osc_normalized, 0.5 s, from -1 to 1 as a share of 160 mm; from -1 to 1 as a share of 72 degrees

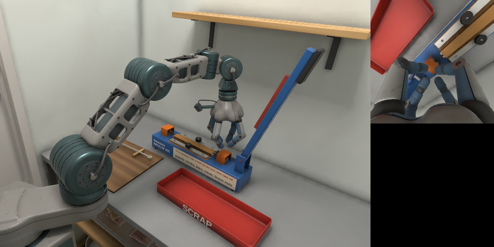R 652 -243 141, -1 -10 -100, 100 -6 0, 27, tips 0 -26 153, 21 0 151, 0 20 151, -21 0 151. Base. Camera -69 -572 587, 74 51 -44, 60 -80 6

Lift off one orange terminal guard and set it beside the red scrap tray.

[-0.002, -0.020, -0.178, 0.000, 0.000, 0.000, 0.30, 0.000, 0.000, 0.000, 0.000, 0.000, 0.000, 0.000, 0.000, 0.000, 0.000, 0.000, 0.000, 0.000, 0.000, 0.000]
